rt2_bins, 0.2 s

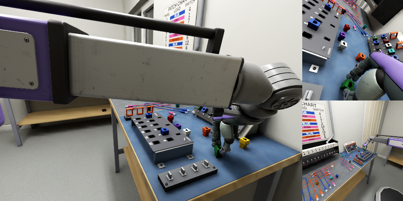R 741 27 37, 1 0 -100, 24 97 0, 22, tips 15 28 122, 24 63 123, 7 68 123, -8 32 78, -18 32 71. Base. Camera 456 -275 285, 23 93 -29, 97 -24 2

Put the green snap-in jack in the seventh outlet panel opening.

0 128 128 127 128 128 128 215 128 130 128 128 128 128 128 126 128 128 128 128 128 128 128 128 128 128
